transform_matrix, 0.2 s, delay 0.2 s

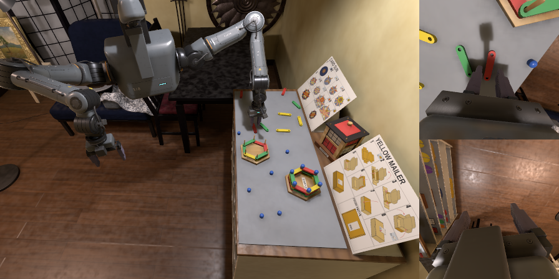R 463 -223 278, 0 0 -100, 0 -100 0, 94. L 254 541 55, 0 0 -100, -16 -99 0, 32. Base. Camera 1121 44 1011, -65 16 -75, 28 96 -4
right matrix: 1.000 -0.001 0.000 0.463 -0.001 -1.000 0.000 -0.223 0.000 0.000 -1.000 0.278; gripper: 0.094
left matrix: 0.986 -0.164 0.003 0.254 -0.164 -0.986 -0.002 0.541 0.004 0.002 -1.000 0.055; gripper: 0.032
base: 0.000 0.000 0.000

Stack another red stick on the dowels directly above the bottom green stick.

left matrix: 0.986 -0.166 0.002 0.255 -0.166 -0.986 -0.002 0.541 0.003 0.001 -1.000 0.038
